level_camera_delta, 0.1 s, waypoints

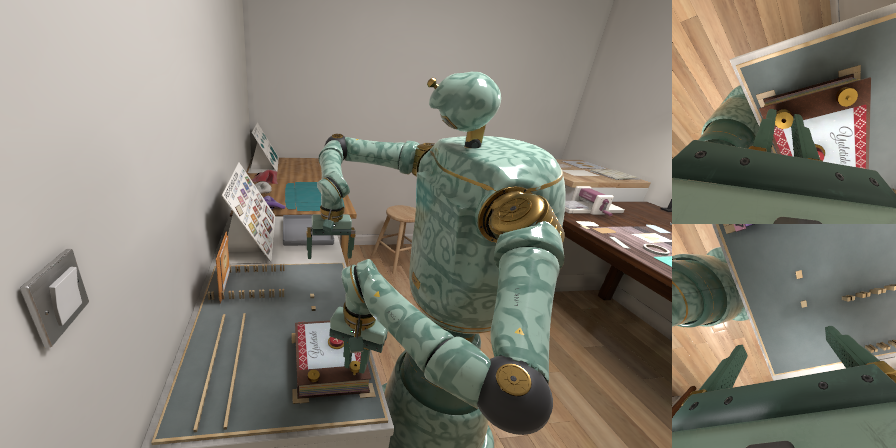R 6 509 884, -1 100 0, -99 -1 -12, 110. L 71 577 535, 0 100 -1, -93 1 37, 23. Base. Camera 1462, 2 42 91, 100 -5 0

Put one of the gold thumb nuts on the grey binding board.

R500499499500500500500 L494495500500508500477 B500500500
